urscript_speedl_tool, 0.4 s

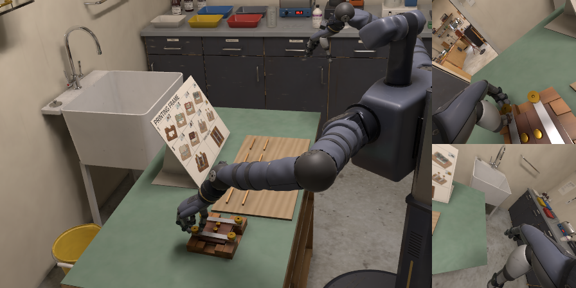R 365 673 1831, 0 100 0, -66 0 76, 96, tips 15 -12 123, 21 106 124, 4 106 125, -13 107 122, -28 104 102. L -140 909 1094, 1 100 -2, 98 -2 -19, 17, tips 16 -30 124, 24 -62 126, 6 -63 125, -10 -40 58, -21 -39 53. Base. Camera 966, -4 50 87, 100 8 0

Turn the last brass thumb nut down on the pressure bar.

speedl(in_tool([0.000, 0.000, 0.000, 0.00, 0.00, 0.00]), a=5) # right
rq_move(0) # right
set_thumb([0.000, 0.000, 0.000]) # right
set_index([0.000, 0.000, 0.000]) # right
set_middle([0.000, 0.000, 0.000]) # right
set_ring([0.000, 0.000, 0.000]) # right
set_little([0.000, 0.000, 0.000]) # right
speedl(in_tool([-0.002, 0.000, 0.000, 0.02, 0.00, 0.99]), a=5) # left
rq_move(250) # left
set_thumb([0.000, 0.000, 0.000]) # left
set_index([0.000, 0.004, 0.000]) # left
set_middle([0.001, 0.003, -0.002]) # left
set_ring([-0.002, -0.003, -0.002]) # left
set_little([-0.002, -0.004, -0.005]) # left
set_base([0.000, 0.000, 0.000])
